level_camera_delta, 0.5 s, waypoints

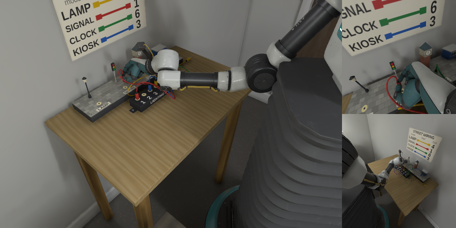R -197 564 796, -74 64 -19, -25 0 97, 1, tips 17 35 106, 18 58 108, 7 45 63, -10 43 55, -22 42 51. Base. Camera 633, -1 69 73, 100 1 0

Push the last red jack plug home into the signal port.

R499506502500500500499t502508496i502492496m500500499r500500500l501499501 B500500500
